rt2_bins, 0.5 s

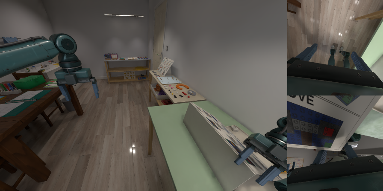R 199 -397 182, -20 76 -62, -87 -43 -24, 54. L 533 184 345, 0 0 -100, 0 -100 0, 110. Base. Camera 118 -16 568, 85 -16 -51, -19 -98 0

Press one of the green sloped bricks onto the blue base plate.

0 128 124 126 62 104 156 149 128 128 128 128 128 128 0 128 128 128
